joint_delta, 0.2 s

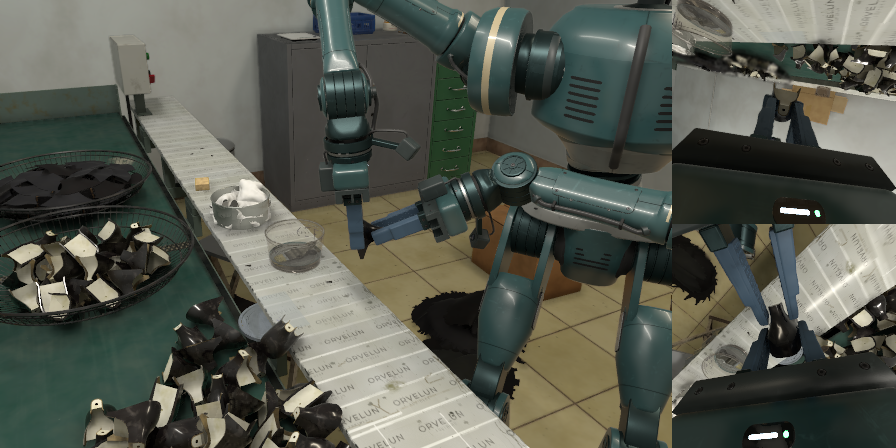R joints -34 128 15 114 -61 57 -86, 390 -325 905, -4 10 -99, 90 43 0, 38. L joints 67 -6 -93 94 -164 44 -121, 374 -293 910, 39 -82 -42, 90 43 0, 23. Torso joints 342. Camera 1084 -10 1278, -81 -41 -42, -45 89 1

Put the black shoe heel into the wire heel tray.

R500500500500501501499463 L499500500500497499501508
